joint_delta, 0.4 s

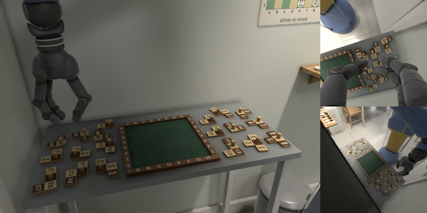R joints 116 0 -112 92 -67 26 133, 717 194 202, -1 0 -100, 66 75 -1, 28, tips 0 -26 176, 15 24 178, -15 24 178. Torso joints 627. Camera 96 300 514, 75 -49 -45, -56 -83 -2

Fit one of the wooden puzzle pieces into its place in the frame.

R415427483402515451591501t500500500i500500500m500500500
